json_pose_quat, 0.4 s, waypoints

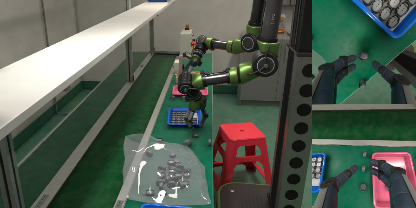R 468 -352 152, 52 7 -85, 14 -99 0, 26, tips 0 -22 145, 12 21 147, -12 21 147. L 367 160 61, 3 -1 -100, -79 -62 -1, 36, tips 0 27 146, 12 -26 146, -12 -26 146. Base. Camera 305 1668 749, 16 -92 -36, -99 -16 -2
{"right": {"position": [0.468, -0.352, 0.152], "rotation": [0.020, -0.960, -0.067, -0.272], "gripper": 0.026, "thumb": [0.000, -0.022, 0.145], "index": [0.012, 0.021, 0.147], "middle": [-0.012, 0.021, 0.147]}, "left": {"position": [0.367, 0.160, 0.061], "rotation": [0.000, 0.899, -0.438, 0.016], "gripper": 0.036, "thumb": [0.000, 0.027, 0.146], "index": [0.012, -0.026, 0.146], "middle": [-0.012, -0.026, 0.146]}, "base": [0.000, 0.000, 0.000]}

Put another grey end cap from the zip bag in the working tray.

{"right": {"position": [0.469, -0.352, 0.152], "index": [0.012, 0.021, 0.146], "middle": [-0.012, 0.021, 0.146]}, "left": {"position": [0.366, 0.159, 0.045], "rotation": [-0.004, 0.901, -0.433, 0.013], "thumb": [0.000, 0.027, 0.145]}}
